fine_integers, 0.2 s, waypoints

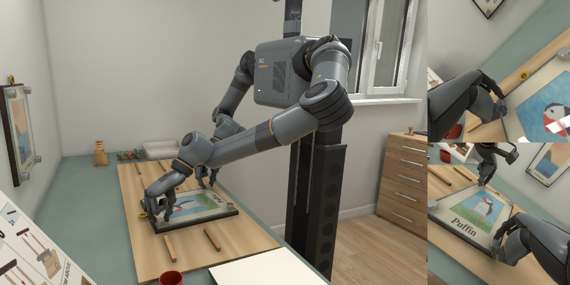R 386 1 43, -3 11 -99, 100 6 -3, 6, tips 16 31 123, 25 64 124, 6 44 68, -13 40 60. L 595 183 43, 3 11 -99, -100 -6 -3, 6, tips 18 -30 123, 25 -61 124, 6 -44 68, -13 -40 60. Base. Camera 734 886 425, -38 -90 -23, -92 39 0
38563,148,4288,-20859,-22090,-900,648,1569,3105,12278,2507,6417,12440,560,4390,6794,-1327,4045,5987,59543,18341,4301,-22111,20869,861,607,1794,-3010,12310,2481,-6121,12391,560,-4412,6803,-1326,-4030,5971,0,0,0

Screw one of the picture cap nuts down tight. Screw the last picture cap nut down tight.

38307,88,4136,-23773,-16555,-2980,0,1853,3886,12066,2407,5412,12142,560,4390,6494,-1325,4143,5783,59675,18562,4349,-16173,23451,1549,0,1737,-4125,12003,2411,-5274,12107,560,-4411,6574,-1324,-4129,5769,-4,0,-8
